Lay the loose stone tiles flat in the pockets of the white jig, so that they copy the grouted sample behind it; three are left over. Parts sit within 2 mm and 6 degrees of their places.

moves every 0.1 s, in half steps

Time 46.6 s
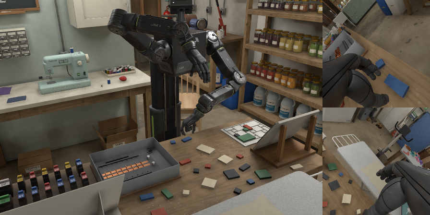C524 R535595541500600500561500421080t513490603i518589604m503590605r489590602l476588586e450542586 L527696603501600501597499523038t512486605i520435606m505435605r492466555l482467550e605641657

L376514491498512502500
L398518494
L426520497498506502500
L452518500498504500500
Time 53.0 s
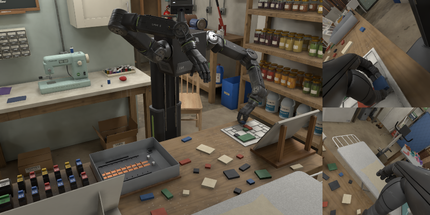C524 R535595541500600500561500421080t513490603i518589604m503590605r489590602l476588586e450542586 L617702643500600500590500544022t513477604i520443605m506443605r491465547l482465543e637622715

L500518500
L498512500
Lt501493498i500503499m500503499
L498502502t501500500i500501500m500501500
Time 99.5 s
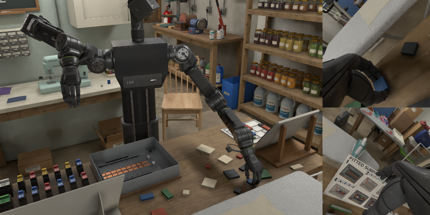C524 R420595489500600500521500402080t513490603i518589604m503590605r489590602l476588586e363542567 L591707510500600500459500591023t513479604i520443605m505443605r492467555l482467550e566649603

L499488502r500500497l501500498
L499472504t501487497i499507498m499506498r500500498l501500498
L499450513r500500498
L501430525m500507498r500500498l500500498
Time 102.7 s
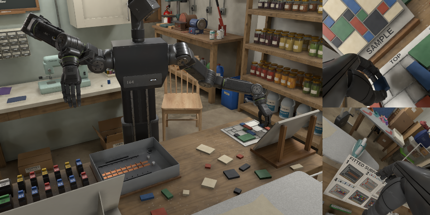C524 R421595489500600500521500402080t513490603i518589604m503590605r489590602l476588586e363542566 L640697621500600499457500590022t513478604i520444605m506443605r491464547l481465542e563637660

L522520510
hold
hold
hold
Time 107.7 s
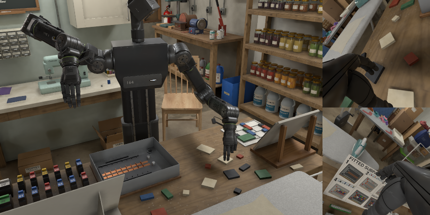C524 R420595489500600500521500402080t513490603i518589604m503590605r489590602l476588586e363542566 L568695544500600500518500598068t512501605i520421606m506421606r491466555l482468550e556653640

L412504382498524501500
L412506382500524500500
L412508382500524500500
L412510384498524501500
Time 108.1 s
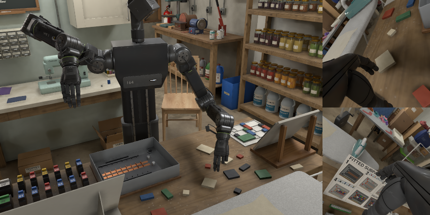C524 R420595489500600500521500402080t513490603i518589604m503590605r489590602l476588586e363542567 L555696525500600501531499595068t512501605i520421606m506421606r491466555l482468550e555657622

L422512395498522501500
L435514412498520501500
L453514437498514499500
L469514459498510499500
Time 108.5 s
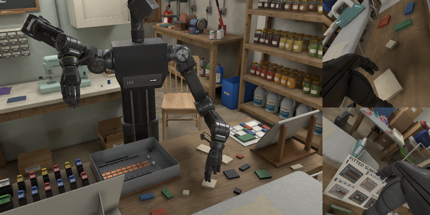C524 R420595489500600500521500402080t513490603i518589604m503590605r489590602l476588586e363542567 L545699512500600500540500591068t512501605i520421606m506421606r491466555l482468550e552658607

L483510478
hold
hold
L498500501
hold
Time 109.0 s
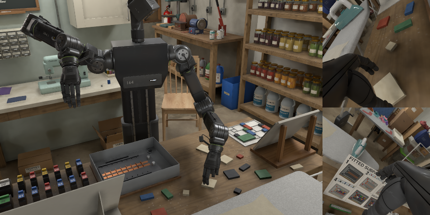C524 R420595489500600500521500402080t513490603i518589604m503590605r489590602l476588586e363542567 L543700509501600499542500591068t512501605i520421606m506421606r491466555l482468550e551658604

hold
L505516503501500502500
L507532502e490502495
L507538502
L505534503t500498500i500502500m500502500
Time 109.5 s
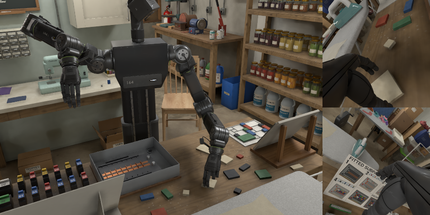C524 R420595489500600500521500402080t513490603i518589604m503590605r489590602l476588586e363542567 L544704509500600500542500591068t512501605i520421606m506421606r491466555l482468550e550658603

L503524503t500492500i500507500m500508500
L501514502500500500500t500489500i500511500m500511500
Lt500496500i499501500m500502500
Lt501492500i499502500m500503499r500500498l501499499
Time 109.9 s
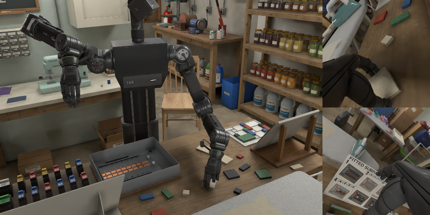C524 R420595489500600500521500402080t513490603i518589604m503590605r489590602l476588586e363542567 L544707510500600500542500591055t512494605i520427606m506427606r491466555l482468550e549658603

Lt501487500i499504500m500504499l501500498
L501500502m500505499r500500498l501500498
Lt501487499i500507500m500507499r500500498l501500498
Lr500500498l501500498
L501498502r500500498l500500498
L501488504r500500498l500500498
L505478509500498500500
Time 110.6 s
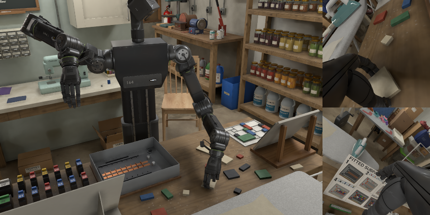C524 R420595489500600500521500402080t513490603i518589604m503590605r489590602l476588586e363542567 L544707510500600500542500591052t513492605i520428606m506428605r492466551l482467546e549658603

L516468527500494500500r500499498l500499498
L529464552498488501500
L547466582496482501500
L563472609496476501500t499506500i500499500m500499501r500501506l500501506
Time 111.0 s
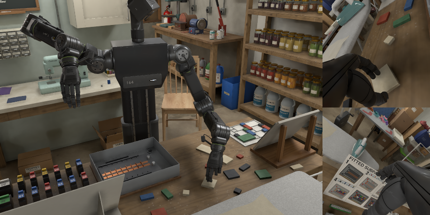C524 R420595489500600500521500402080t513490603i518589604m503590605r489590602l476588586e363542567 L548702516500600499537501593035t513481604i520434606m506434604r492465549l482466544e551659611

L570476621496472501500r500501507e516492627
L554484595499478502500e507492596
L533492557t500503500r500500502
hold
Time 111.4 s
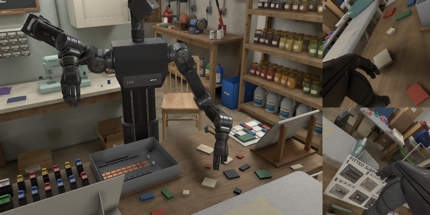C524 R420595490500600500521500402080t513490603i518589604m503590605r489590602l476588586e363542567 L557699531499600497526503597045t512489604i520432606m506432605r492466556l482468550e553658627

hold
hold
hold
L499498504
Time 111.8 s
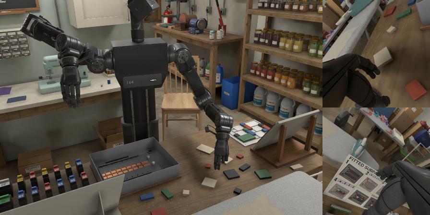C524 R420595489500600500521500402080t513490603i518589604m503590605r489590602l476588586e363542567 L557699531499600498525502597045t513489604i520432606m506432605r492467556l482468550e553657627

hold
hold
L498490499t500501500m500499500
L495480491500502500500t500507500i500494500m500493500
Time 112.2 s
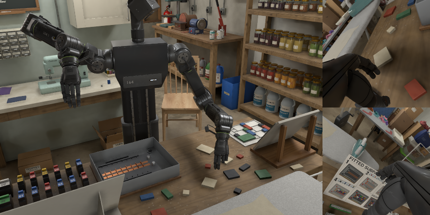C524 R420595489500600500521500402080t513490603i518589604m503590605r489590602l476588586e363542567 L557699532499600498525502597045t513489604i520432606m506432605r492467556l482468550e553657627

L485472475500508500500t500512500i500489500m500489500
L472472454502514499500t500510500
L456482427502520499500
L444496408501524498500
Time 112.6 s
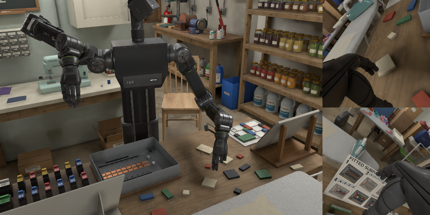C524 R420595489500600500521500402080t513490603i518589604m503590605r489590602l476588586e363542567 L554695526499600499530502595067t512500604i520421606m506421605r492467556l482468550e554657621

L444510406501524498500
L451522418501522498500
L465526443501516498500
L478524467500510500500
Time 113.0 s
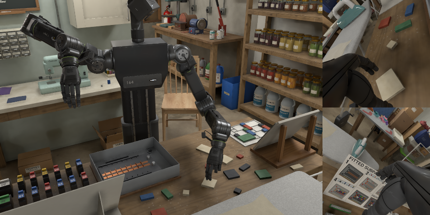C524 R420595489500600500521500402080t513490603i518589604m503590605r489590602l476588586e363542567 L546698512500600500542500591068t512501604i520421606m506421605r492467556l482468550e553657606

L489516484
L496508495498502501500
hold
hold
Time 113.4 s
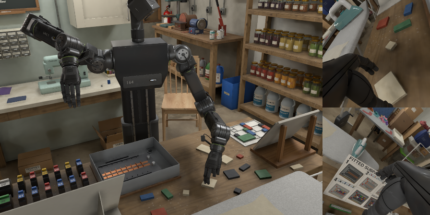C524 R420595489500600500521500402080t513490603i518589604m503590605r489590602l476588586e363542567 L545700510500600500544500590068t512501604i520421606m506421605r492467556l482468550e552657604

hold
hold
L499518502
L499534502
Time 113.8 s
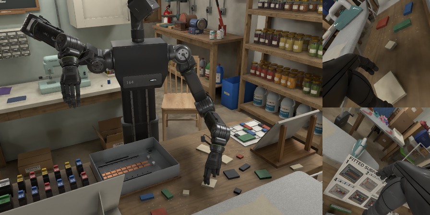C524 R420595489500600500521500402080t513490603i518589604m503590605r489590602l476588586e363542567 L544701510500600500544500590068t512501604i520421606m506421605r492467556l482468550e552657604

L499540502
L499534502t500496500i500501500m500503500
L499524502t500491500i500507500m500508500
Lt500489500i500510500m500510500
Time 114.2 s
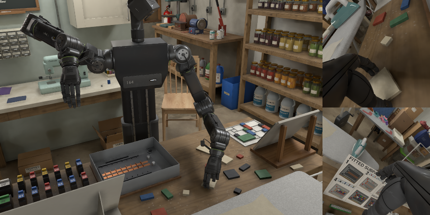C524 R420595489500600500521500402080t513490603i518589604m503590605r489590602l476588586e363542567 L544706510500600500544500590057t512495604i520425606m506426605r492467556l482468550e550658603

L501506502t500495500i500509500m500505500
Lt500501500i500503500m499500500
Lt500495500i500500499m500502499
Lt501489500i500502500m500505499r500500498l501499498
Lt501484499i500505500m500507499
Lr500500497
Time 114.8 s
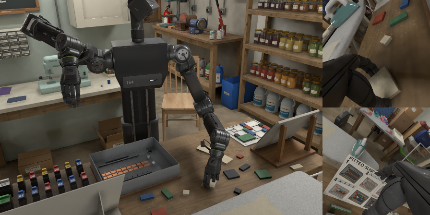C524 R420595489500600500521500402080t513490603i518589604m503590605r489590602l476588586e363542567 L544707510500600500544500590052t513493604i520428605m506428605r492466554l482467548e550658603

L501498502t501485499i499507500m500508499l500500498
L501488504r500500498
L504478507r500500498l500500498
L514468527500494500500t500485499r500500498l500500498
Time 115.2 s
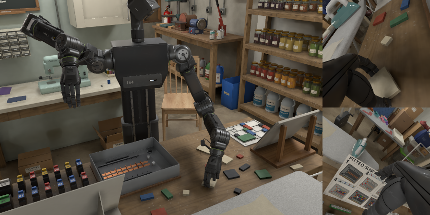C524 R420595489500600500521500402080t513490603i518589604m503590605r489590602l476588586e363542567 L545705510500600500544500590052t513493604i520428605m506428605r492467551l482467546e551658604

L529464550500488500500e511504553
L547466582498480501500i500506500r500500498l500499498
L562470607496474501500
L571474625496472501500
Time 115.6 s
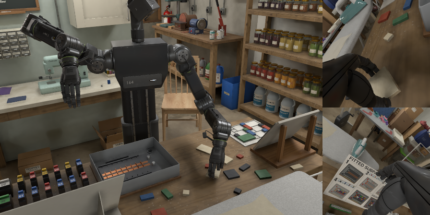C524 R420595489500600500521500402080t513490603i518589604m503590605r489590602l476588586e363542567 L552700523500600498534502594052t512493604i520428606m506428605r492467549l482466544e553658615

L577478632496470501500r500499498l500499499
L579484636496470501500
L579486636496468501500e494470633
L579490636496468501500e485466627
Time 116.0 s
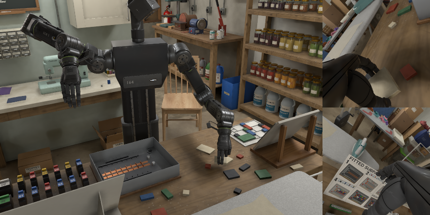C524 R420595489500600500521500402080t513490603i518589604m503590605r489590602l476588586e363542567 L564698543499600496518504598052t512493604i520428606m506428605r492466548l482465543e554655637

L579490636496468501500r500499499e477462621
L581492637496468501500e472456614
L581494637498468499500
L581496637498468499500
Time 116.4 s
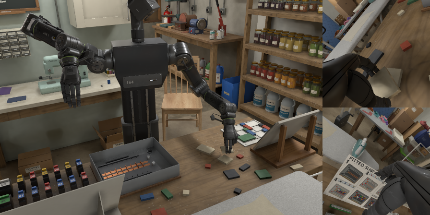C524 R420595489500600500521500402080t513490603i518589604m503590605r489590602l476588586e363542566 L576696564500600493501507600052t512493604i520428606m506428605r492465547l482465543e550649656

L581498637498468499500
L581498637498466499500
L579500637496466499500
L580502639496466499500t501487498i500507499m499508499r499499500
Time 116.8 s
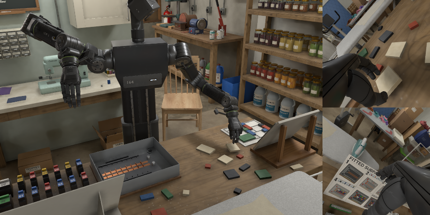C524 R420595489500600500521500402080t513490603i518589604m503590605r489590602l476588586e363542566 L588696584501600491483509598033t513480604i520434605m506436604r492465547l482465543e545641669

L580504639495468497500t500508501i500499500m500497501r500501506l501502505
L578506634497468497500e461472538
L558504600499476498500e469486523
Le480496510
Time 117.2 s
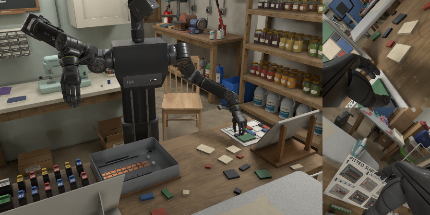C524 R420595490500600500521500402080t513490603i518589604m503590605r489590602l476588586e363542566 L599697603503599490469511594043t513488605i520433606m506432605r492466553l482467548e539635676

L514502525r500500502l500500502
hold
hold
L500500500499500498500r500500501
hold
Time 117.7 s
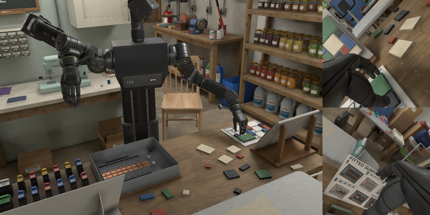C524 R420595489500600500521500402080t513490603i518589604m503590605r489590602l476588586e363542566 L600697605503599490467511594044t513489605i520432606m506432605r492466555l482467550e538635676

hold
hold
L498490499t500504500i500496500m500496500
L496482493500498500500t500510500i500490500m500490500
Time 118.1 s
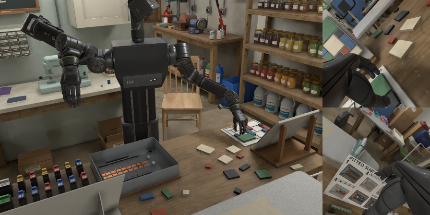C524 R420595489500600500521500402080t513490603i518589604m503590605r489590602l476588586e363542566 L600697605504599490467511594049t513491605i520430606m506430605r492466555l482467550e538635676

L490472478502494501500t500511500i500489500m500489500
L480470458505488503500
L467476430507482504500
L457488408509476504500
